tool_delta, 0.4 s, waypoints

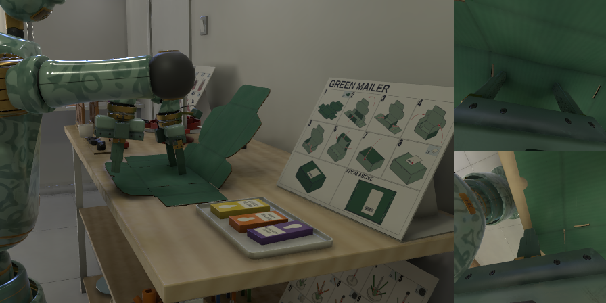R -268 277 1199, -13 99 -5, 93 14 34, 0. L -138 316 1382, 13 99 4, 34 0 -94, 96. Base. Camera 332, 0 19 98, 100 0 0

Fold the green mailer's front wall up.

R501487536496500500500 L498500509500499500500 B500500500
